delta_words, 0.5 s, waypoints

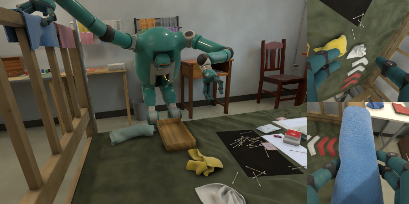R -431 -104 690, -2 64 -77, -96 -24 -17, 49, tips 0 -34 145, 12 35 147, -12 30 147. L 315 283 886, 13 74 -66, 46 -63 -62, 59, tips 0 39 146, 12 -37 147, -12 -38 147. Base. Camera 597, -2 32 95, 100 6 0

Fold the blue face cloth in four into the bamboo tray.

R up 10 away 1 tipright 1 close 18t500509498i500492499m500491498 L right 0 open 1t500500500i500500500m500500500
